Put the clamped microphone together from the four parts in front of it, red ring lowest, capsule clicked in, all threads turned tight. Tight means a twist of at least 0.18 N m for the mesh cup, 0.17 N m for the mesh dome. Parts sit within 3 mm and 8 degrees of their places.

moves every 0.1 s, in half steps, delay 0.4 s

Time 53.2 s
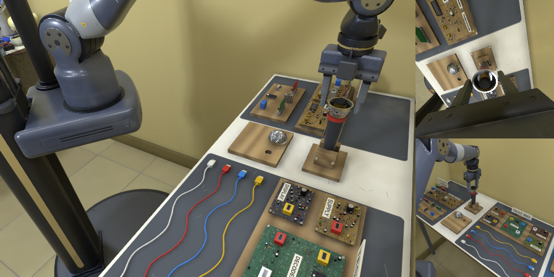C538 R570586380501600500589499455060e492499397

R498498500498398500500
R498498500500396500500
R498498500500396500500
R498498499500398500500
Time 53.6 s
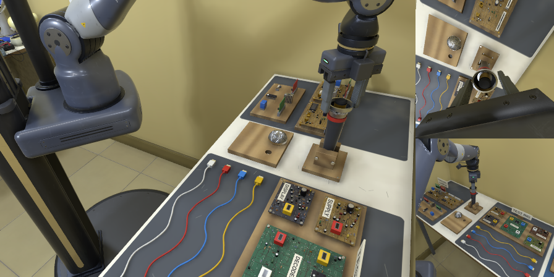C538 R570586380501600500596499529060e492498397

R498498500500398500500
R498498500500396500500
R498498500498398500500
R498498500498398500500
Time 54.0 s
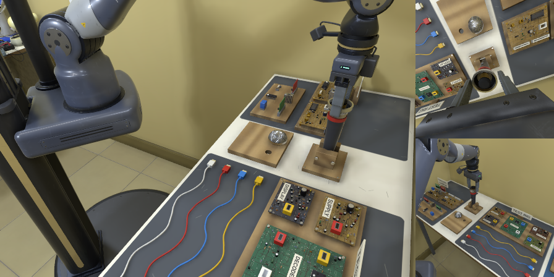C538 R570586380501600500557499582060e492499397

R498498500500398500500
R498500499500396500500
R498500499500396500500
R498498500500398500500
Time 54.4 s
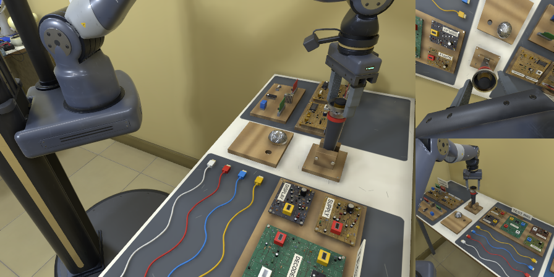C538 R570586380501600500484501599060e492499397

R498498500500398500500
R498498500500402500500
R498498500500412500500
R498498500500436500500
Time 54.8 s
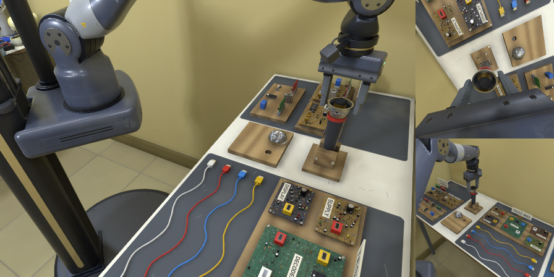C538 R570586380501600500415501553060e492499397

R498498500500470498500
R498498500500492498500
hold
hold
